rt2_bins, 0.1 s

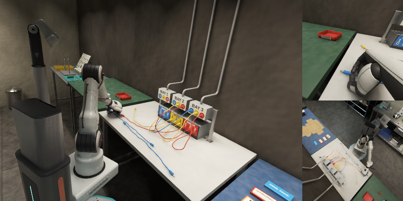R 606 347 -3, 18 43 -89, 92 -39 0, 0, tips 25 54 154, 27 76 157, 9 62 104, -14 57 93, -30 56 84. Base. Camera -457 -654 686, 81 47 -35, 52 -85 9

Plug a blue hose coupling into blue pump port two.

0 128 128 133 128 128 128 255 128 128 128 128 128 128 128 128 128 128 128 128 128 128 128 128 128 128
